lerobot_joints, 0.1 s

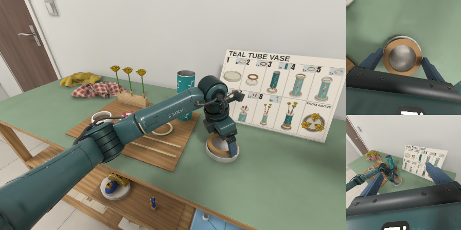R joints 30 91 36 118 -65 72 12, 342 -310 456, 83 48 -29, 51 -86 4, 110. L joints 69 8 -60 79 -117 90 0, 535 -47 47, 18 -31 -94, -87 -49 0, 99. Torso joints 251. Base. Head 14 34. Camera 115 22 417, 80 20 -56, 25 -97 0
{"right_j1.pos": 29.7, "right_j2.pos": 91.2, "right_j3.pos": 35.9, "right_j4.pos": 118.5, "right_j5.pos": -65.5, "right_j6.pos": 71.9, "right_j7.pos": 11.7, "right_grip.pos": 100, "left_j1.pos": 69.3, "left_j2.pos": 8.1, "left_j3.pos": -60.3, "left_j4.pos": 79.1, "left_j5.pos": -117.0, "left_j6.pos": 89.5, "left_j7.pos": 0.2, "left_grip.pos": 90, "t1.pos": 251.3, "forward.pos": 0.0, "left.pos": 0.0, "turn_left.pos": 0.0, "pan.pos": 14.4, "tilt.pos": 34.4}

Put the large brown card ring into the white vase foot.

{"right_j1.pos": 29.7, "right_j2.pos": 91.2, "right_j3.pos": 35.9, "right_j4.pos": 118.5, "right_j5.pos": -65.5, "right_j6.pos": 71.9, "right_j7.pos": 11.7, "right_grip.pos": 100, "left_j1.pos": 68.5, "left_j2.pos": 7.8, "left_j3.pos": -61.0, "left_j4.pos": 78.3, "left_j5.pos": -117.7, "left_j6.pos": 88.2, "left_j7.pos": -0.2, "left_grip.pos": 85, "t1.pos": 251.3, "forward.pos": 0.1, "left.pos": 0.0, "turn_left.pos": 0.0, "pan.pos": 14.4, "tilt.pos": 34.4}
